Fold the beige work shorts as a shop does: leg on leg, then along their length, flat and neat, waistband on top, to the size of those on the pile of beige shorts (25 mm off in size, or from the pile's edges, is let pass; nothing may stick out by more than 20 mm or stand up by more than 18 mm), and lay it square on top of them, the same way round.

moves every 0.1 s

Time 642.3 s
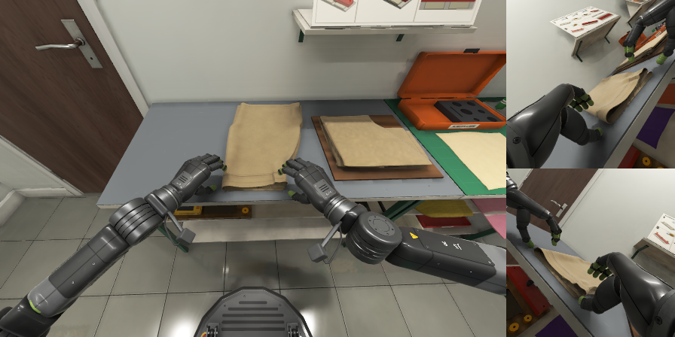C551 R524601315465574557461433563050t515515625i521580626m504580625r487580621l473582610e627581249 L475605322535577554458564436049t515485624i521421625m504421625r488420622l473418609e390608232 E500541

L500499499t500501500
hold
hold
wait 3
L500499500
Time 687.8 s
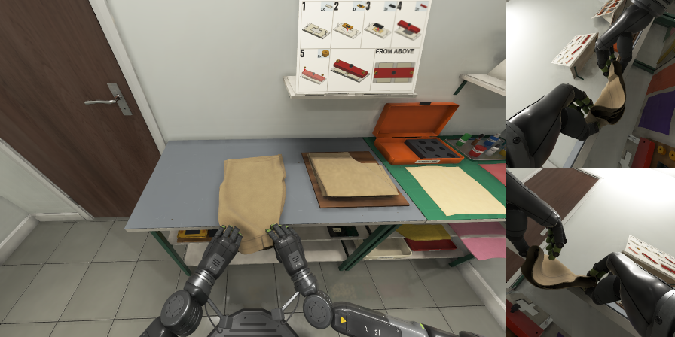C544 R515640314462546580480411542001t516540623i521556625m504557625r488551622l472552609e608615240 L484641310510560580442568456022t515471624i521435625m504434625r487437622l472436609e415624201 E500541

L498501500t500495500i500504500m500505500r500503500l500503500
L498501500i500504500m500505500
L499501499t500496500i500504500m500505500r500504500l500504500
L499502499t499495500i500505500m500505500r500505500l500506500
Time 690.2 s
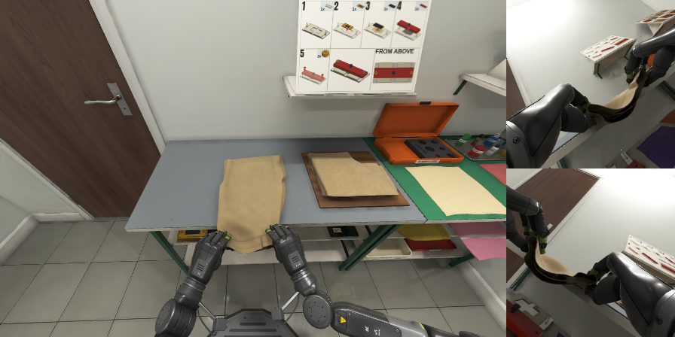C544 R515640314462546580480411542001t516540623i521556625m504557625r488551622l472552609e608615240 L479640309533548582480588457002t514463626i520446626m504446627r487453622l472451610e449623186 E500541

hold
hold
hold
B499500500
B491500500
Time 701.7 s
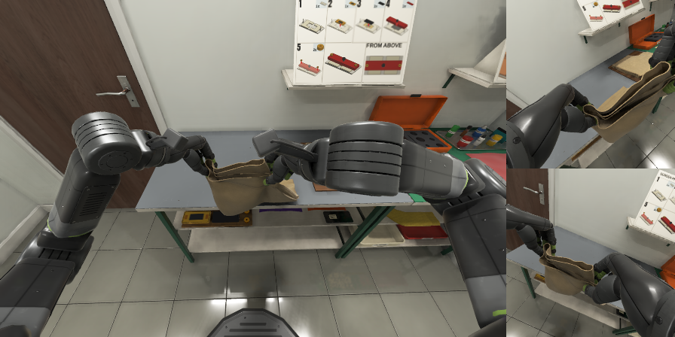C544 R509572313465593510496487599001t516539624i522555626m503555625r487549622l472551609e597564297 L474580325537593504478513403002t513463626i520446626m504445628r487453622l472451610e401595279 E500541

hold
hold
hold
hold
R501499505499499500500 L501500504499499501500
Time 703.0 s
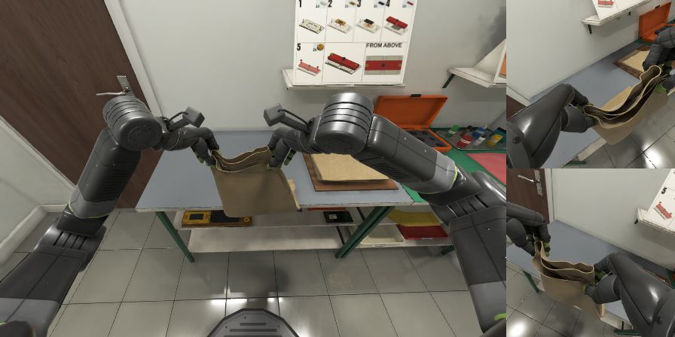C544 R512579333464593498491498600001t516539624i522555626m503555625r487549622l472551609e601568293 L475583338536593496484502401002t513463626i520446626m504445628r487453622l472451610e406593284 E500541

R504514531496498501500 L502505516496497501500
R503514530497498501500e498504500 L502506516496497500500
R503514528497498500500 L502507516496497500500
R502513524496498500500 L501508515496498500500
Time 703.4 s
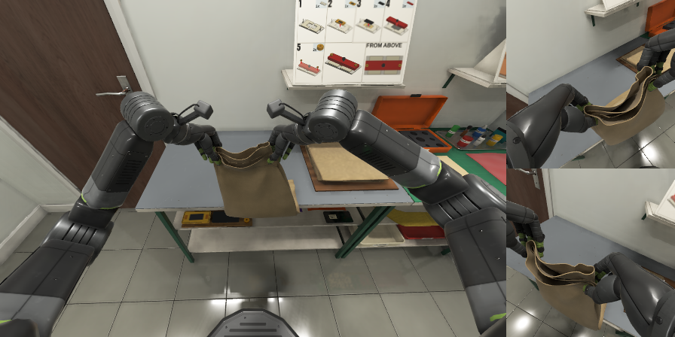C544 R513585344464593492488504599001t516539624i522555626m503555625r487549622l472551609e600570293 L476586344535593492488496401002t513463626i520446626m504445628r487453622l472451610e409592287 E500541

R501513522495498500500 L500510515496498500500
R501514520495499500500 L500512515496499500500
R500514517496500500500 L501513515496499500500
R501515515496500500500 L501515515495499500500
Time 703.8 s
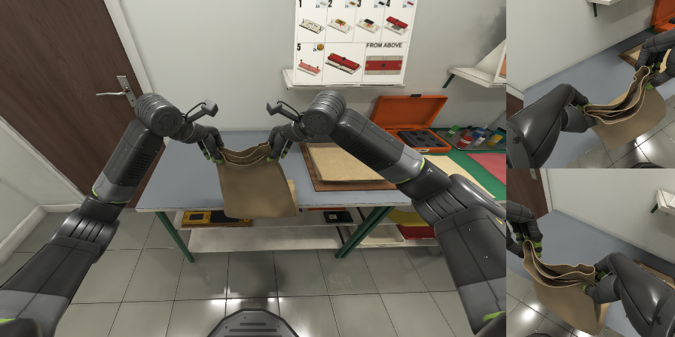C544 R513591352465592485486511598001t516539624i522555626m503555625r487549622l472551609e597572295 L476591351536592486489490401002t513463626i520446626m504445628r487453622l472451610e411592288 E500541

R501516514495500500500 L500516514495498500500
R500517514495500500500 L500517514495498500500
R500516514496500500500 L500517514496499500500
R500516513497500500500 L500516514496499500500
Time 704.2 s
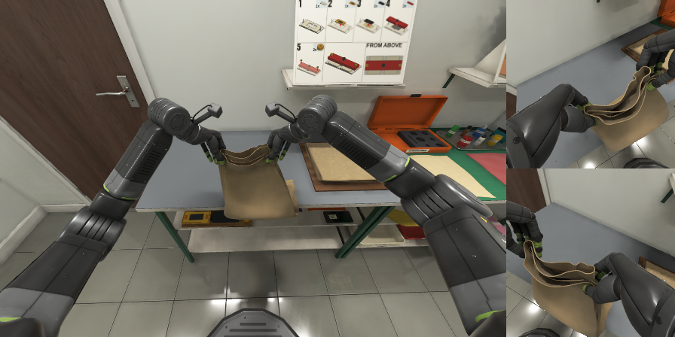C544 R513599358465591479486518597001t516539624i522555626m503555625r487549622l472551609e593574296 L476599356536591480491482402002t513463626i520446626m504445628r487453622l472451610e414592289 E500541

R500516513497501500500 L500516513497499500500
R500516513497500500500 L500515513497500500500
R500515513497500500500 L500516512
R500516512 L500516512498500500500
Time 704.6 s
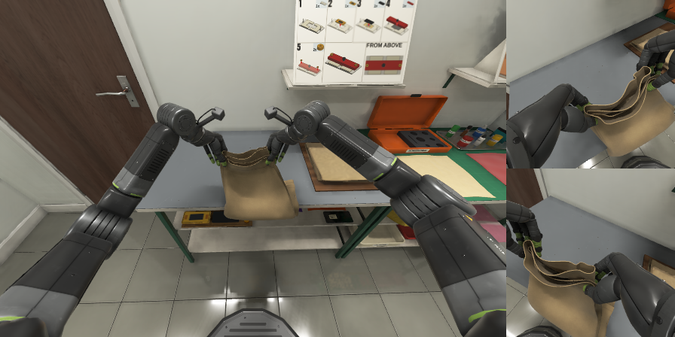C544 R513606363465590474486522597001t516539624i522555626m503555625r487549622l472551609e589576298 L476606362536590477491479403002t513463626i520446626m504445628r487453622l472451610e417593290 E500541

R500516512498500500500 L500517512498500500500
R500516512498500500500 L499516512498500500500
R500516511498501500500 L499516511498500500500
R500516510498501500500 L500515511498499500500
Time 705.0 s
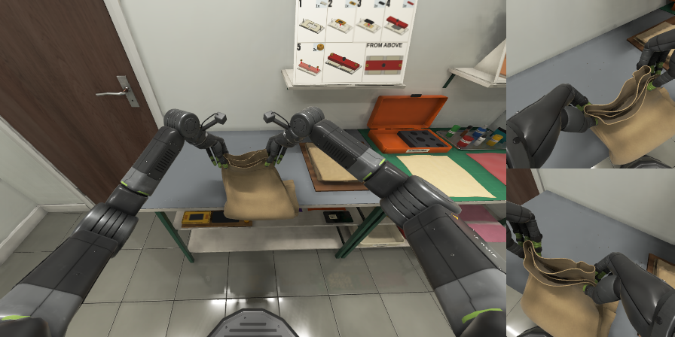C544 R513613368465589472487525596001t516539624i522555626m503555625r487549622l472551609e585578299 L476613367536589473491475404002t513463626i520446626m504445628r487453622l472451610e420593291 E500541

R500516510498500500500 L500515510498499500500
R500515510 L500515509
R499515509 L500516509
R499514508 L500515508
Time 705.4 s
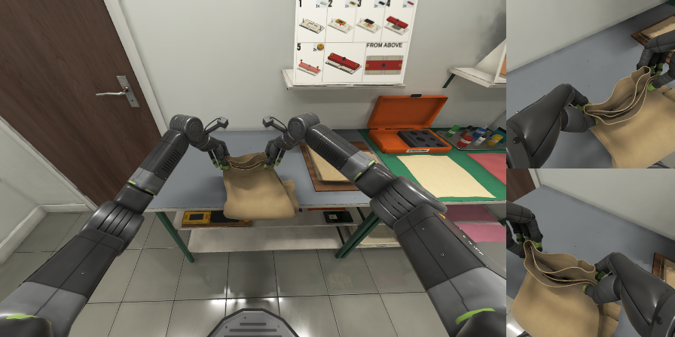C544 R513619373464589470486527595001t516539624i522555626m503555625r487549622l472551609e580579300 L476619371537589472491473404002t513463626i520446626m504445628r487453622l472451610e423593293 E500541

R500514507 L500514508500500500500
R500514507 L500513507
R500513507 L500513506
R500512506 L500512506
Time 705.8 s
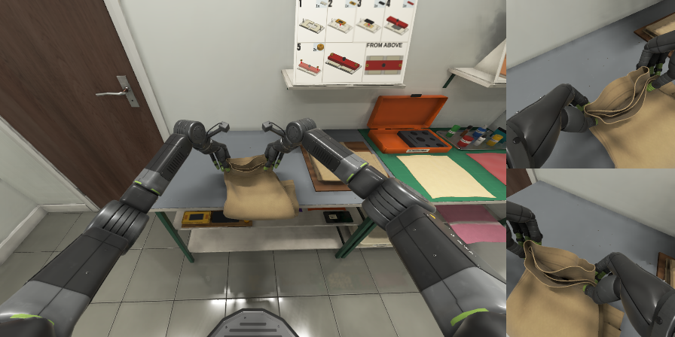C544 R513625376465589470486527595001t516539624i522555626m503555625r487549622l472551609e577581300 L476625374537589472491473404002t513463626i520446626m504445628r487453622l472451610e425593293 E500541

R500511505 L499512505
R500511505 L499510505
R500510504 L500509504
R500505502 L501505502
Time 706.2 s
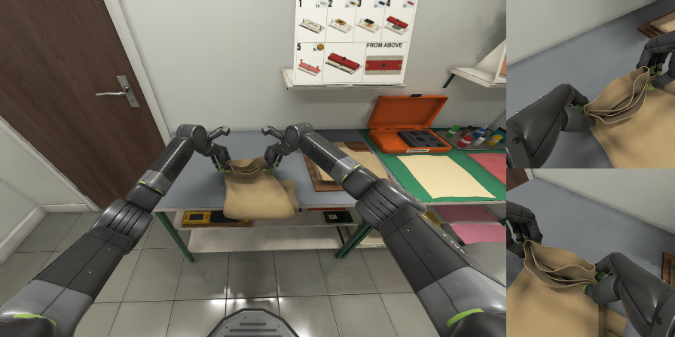C544 R513630378465589470486527595001t516539624i522555626m503555625r487549622l472551609e573582300 L476630376537589472491473404002t513463626i520446626m504445628r487453622l472451610e428593294 E500541

Re498496502
L500499499
hold
hold
hold
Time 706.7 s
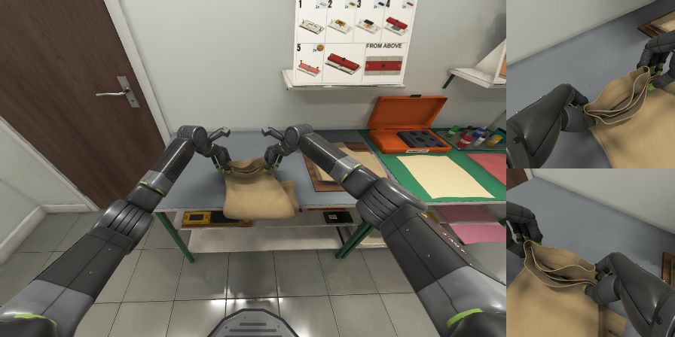C544 R513630378465589470486526595001t516539624i522555626m503555625r487549622l472551609e573581301 L476630377537589472491473404002t513463626i520446626m504445628r487453622l472451610e428593294 E500541

R500499499
hold
R500499499 L500499499
R499501499502500500500 L499501499502500500500
R499503499504500500500 L499503500504500500500
R499505499506500500500 L498505500506500500500
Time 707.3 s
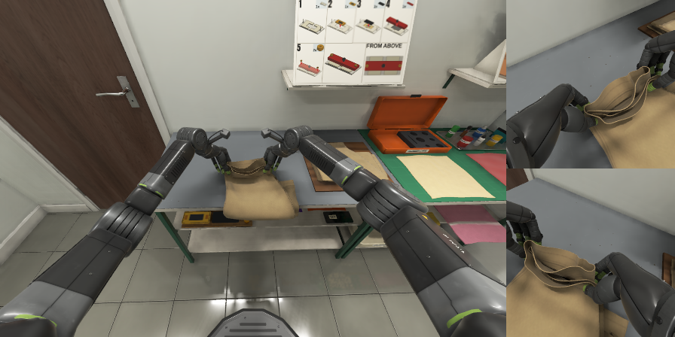C544 R512632378465590473486523596001t516539624i522555626m503555625r487549622l472551609e574582300 L475632377536590475491477403002t513463626i520446626m504445628r487453622l472451610e427594293 E500541

R499505500507500500500 L498505501507500500500
R498506500508500500500 L498506500508500500500
R498507500508500500500 L497506500508500501500
R498507500508500500500 L497507500508500501500
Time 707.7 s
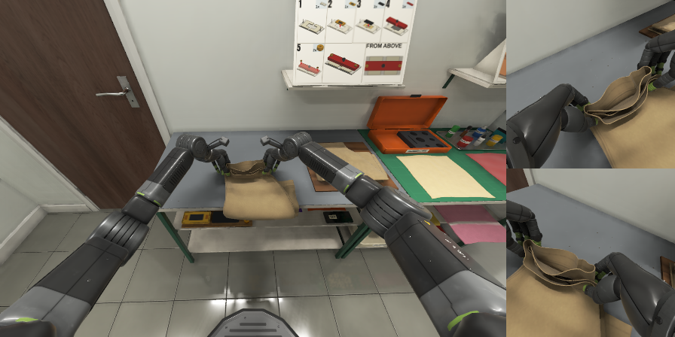C544 R512635379465592483486513598001t516539624i522555626m503555625r487549622l472551609e577585298 L474635378536592485491487401002t513463626i520446626m504445628r487453622l472451610e425598290 E500541

R498507500508500501500 L498507501508500500500
R498506500507500501500 L498507500507500500500
R498506499507500500500 L498505500507500500500
R498505499506500500500 L498505500506500500500
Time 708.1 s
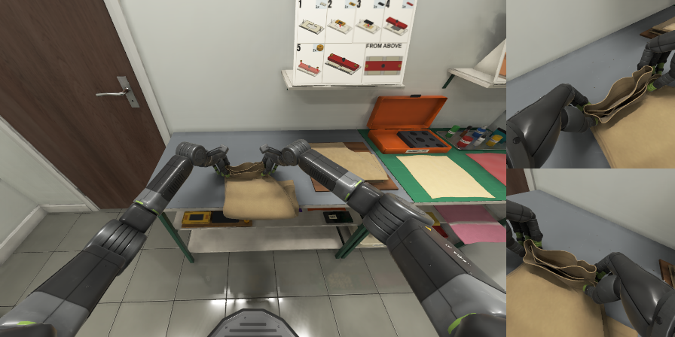C544 R511638380464593492486503599001t516539624i522555626m503555625r487549622l472551609e578589296 L474638379535593494491497400002t513463626i520446626m504445628r487453622l472451610e423602286 E500541

R498505499506500500500 L498504500506500500500t504475490
R499503501505500500500t501512496i499492497m501497499r500503500l500503500 L499503501505500500500t503482494i500508497m501507496r500497500l500497500
R499501501504500500500t500501499i499500499m501502500r500508500l500506500 L500501502505500500500t502492497i500503498m500503497r500494500l500496499
R499500502504500500500t499495500i499505499m500505500r500510500l500509500 L501501502504500500500t501503499i500495499m500495498r500490500l500488500
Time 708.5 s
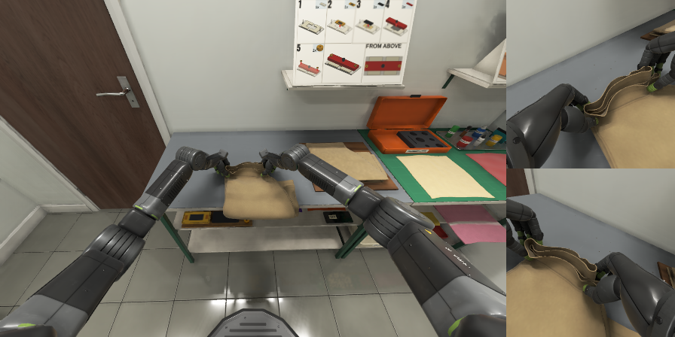C544 R511639381464593498486497599003t516538624i521557626m504556625r487554622l472555609e579591295 L473639380535593500491504400003t514463625i521444626m504445627r487449622l472448609e422604284 E500541

R499500502505500501500i499503500m500504500l500506500 L501500502504500500500t501498499i500501499m500501498r500494500l500494500
R500499502505500500500t499492501i500507500m500507500r500508500l500508500 L501499502505500500500t501503499i500496499m500495498r500492500l500493500
R500498502504500500500t500494501i500505500m500504500r500505500l500506500 L501499502505500500500t500501499i500499499m500498499r500496500
R499498502504500500500t500491500i500507499m500505500r500506500l500508500 L500498502504500500500t500508499i500492499m500491499r500492500l500492500
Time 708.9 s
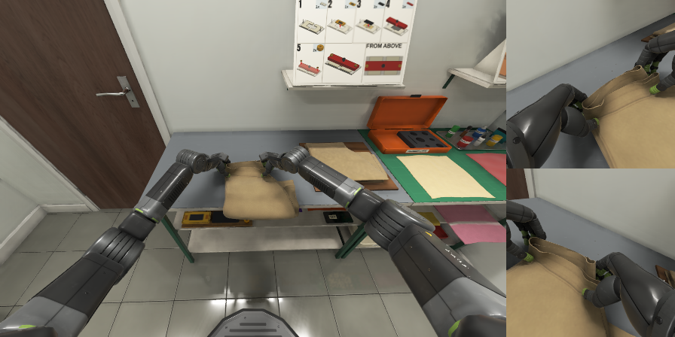C544 R510639382464593504486490599018t515530625i521563625m504563625r487563622l472564609e580592294 L474639381535593506491510401010t515466624i521440625m504440625r487440622l472439609e422605283 E500541

R499499502t500495500i500502500m500502500r500503500l500504500 L500498502503500500500t500504499i500496499m500498500r500497500l500496500
R499499502502500500500t500492500i500504500m500505500r500506500l500506500 L500498502t500509499i501491499m500494501r500493500l501493500
R500498502502500500500 L501499502502500500500i500496500r500496500
R500498502502500500500t500492500i500505500m500506500r500506500l500506500 L501498502t499511499i500493501m500492500r500492500l500491500
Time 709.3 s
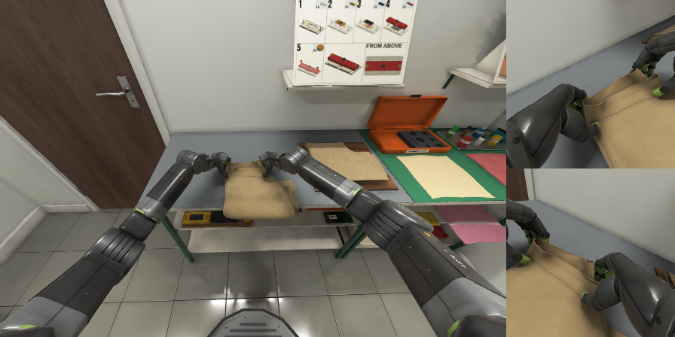C544 R510639384464593507486488598030t515523624i521568625m504568625r487569622l472571609e579592294 L474639383535593509491512401027t515475623i521432625m504434625r487433622l473432609e422605283 E500541

R500499502502500500500r500503500 L501499502502500500500t499504501i500497501l500494500
R500498502t500492499i500506500m500506500r500505500l500505500 L500498502t500505501i500495501m500493500r500493500l500493500
R500498502502500500500i500504500m500504500 L500498502i500496500m500495500r500495500l500495500
R500498502t500493499i500505500m500505500r500506500l500505500 L500498502502500500500t500504500i500494500m500495500r500494500l500495500
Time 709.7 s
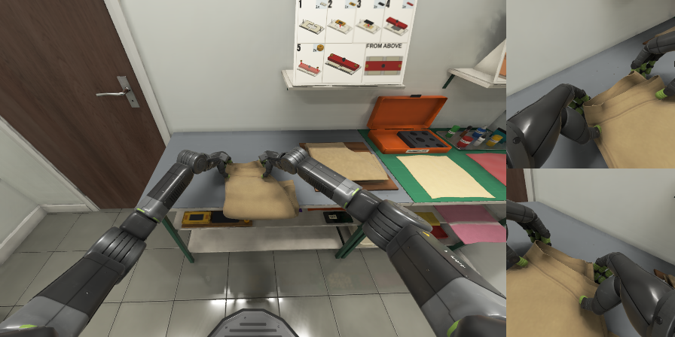C544 R510639385464593509486485598044t515515624i521574625m504574625r487574622l472576609e579592294 L474639384535593510491514401039t515481624i521426625m504426625r487426622l472423609e423605283 E500541

R499499502t500496500i500504500m500504500l500505500 L501498503i500497500r500497500
R500498502502501500500i500505500m500505500r500505500l500506500 Lt500505500i500495500m500495500r500495500l500495500
R500498502t500498501i500505500m500505500r500504500l500505500 L500498502502500500500i500497500m500497500r500497500l500497500
R500498502502500500500t500497501i500505500m500505500r500505500l500505500 L500498502t500507500i500494500m500494500r500494500l500495500
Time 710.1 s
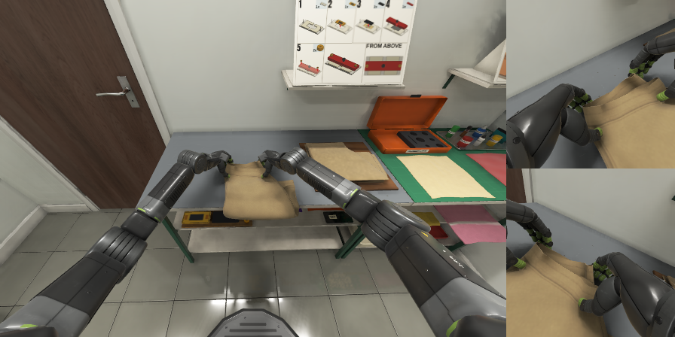C544 R510638386464593511487484598054t515511624i521580625m504580625r487580622l472583609e578593294 L474638385535593512491516402049t515485624i521421625m504421625r487421622l472418609e423605283 E500541

R499498502t500497501i500504500 L500498503502500500500t500504500i500497500m500497500r500497500l500498500
R499498502502500500500t500495500i500504500m500504500r500505500l500504500 L501497503t500508500i500495500m500494500r500495500l501497500
R499498502t500496500i500503500 L501498502501500500500t500505500i500497500m500497500r500497500l500497500
R500498502502500501500t500494500i500505500m500505500r500505500l501504500 L501498502502500501500t500508500i500494500m500494500r500494500l500496500
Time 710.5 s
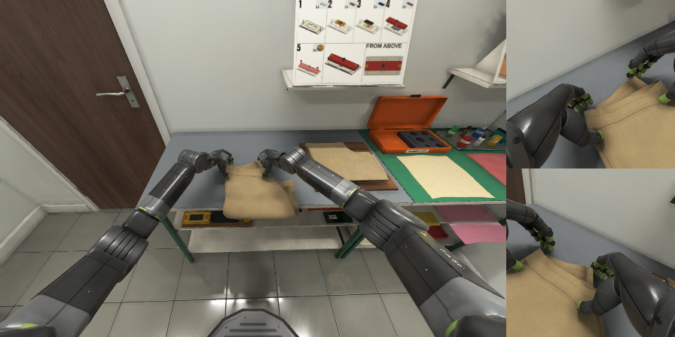C544 R510638388464592512487482597063t515506624i521584625m504585625r487585622l472588609e577593294 L474638387535593514491518402062t515492624i521416625m504415625r487415622l473414609e424605284 E500541

R500498502m500504500 L500498502t500505500i500497500m500497500r500497500l500496500
R500498502501500500500t501494500i500505500m500505500r500505500l500504499 L500498502502500500500t500508500i500494500m500495500r500494500l500495499
R499497502502500500500t500495500i500504500m500504500r500504500l500504499 L500498502i500497500r500497500l500496499
R499498502t500493499i500505500m500505500r500505500l500504498 L501498501501500500500t499508499i500494500m500494500r500494500l500495498
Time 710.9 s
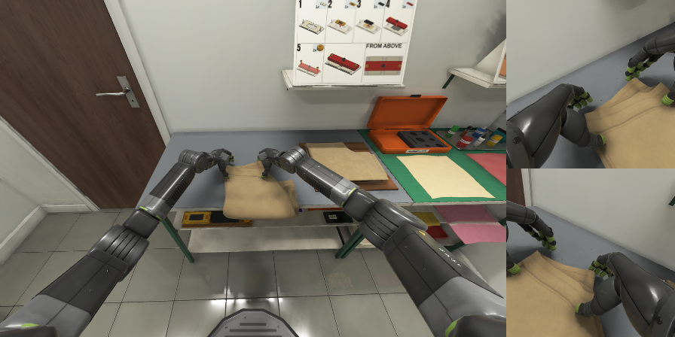C544 R509637389463592514486479597075t515500625i521590625m504590625r487591622l472593608e577592295 L474638388535592516491520402074t515500624i521410626m504410625r487410622l472408608e424605284 E500541

R499498501502500500500 L501497501501500500500t499506499
R500498500
L500499500501500500500
Rt500500501 L500499499t500500501
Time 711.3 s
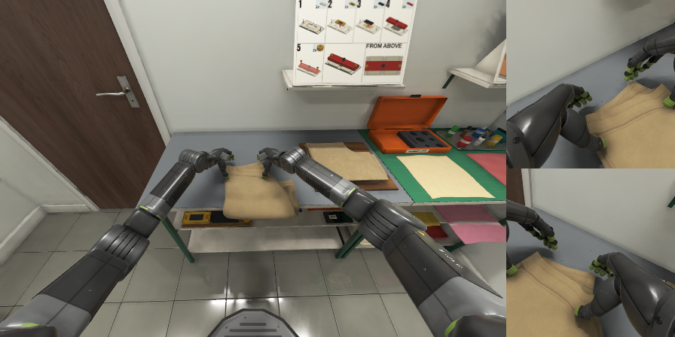C544 R509637389463592515486478597081t515497624i521593625m504593625r487593622l473591608e577593295 L474637389535592517491521403083t515505624i521407626m503406625r487406622l473406608e424605285 E500541

Rt500501500 Lt500499501
Rt500502500 Lt500498501
Rt500502500 Lt500498500
Lt500497500
Rt500502500 Lt500497500
Lt500497500
Rt499502500
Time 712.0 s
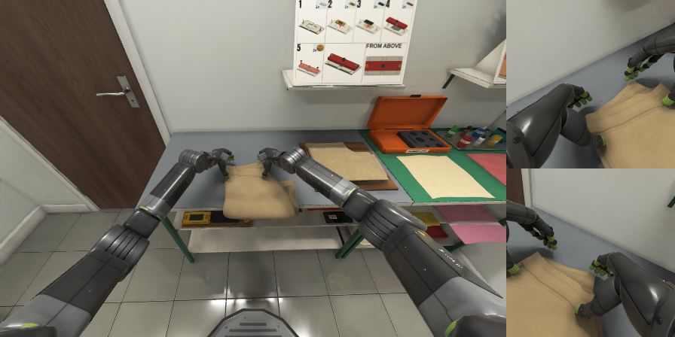C544 R509637389464592515486478597078t515500624i521593625m504593625r487593622l473591608e577593295 L474637388535592517491521403078t515500624i521407626m503406625r487406622l473406608e424605284 E500541

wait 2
R500500499t500501501 Lt499499500
L500500499
R500500500
R500499501
R500499503
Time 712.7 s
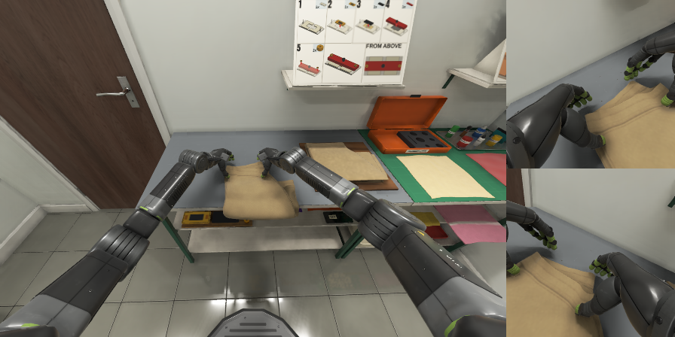C544 R509637390464592515486479597078t515500625i521593625m504593625r487593622l473591608e576592295 L474638388535592517491521403078t515499624i521407626m503406625r487406622l473406608e424605284 E500541

R500499504t499502500
R500499504
R500500504
R500499504
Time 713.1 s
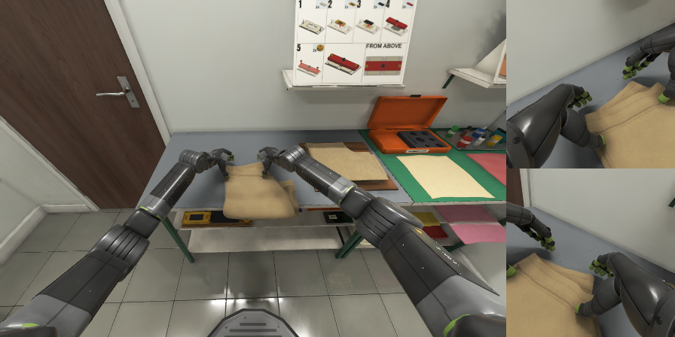C544 R509638392464592515486479597078t515500625i521593625m504593625r487593622l473591608e575592296 L474638388535592517491521403078t515499624i521407626m503406625r487406622l473406608e424605284 E500541

R499499505
R500499506t499503499
R500499506
R500499505
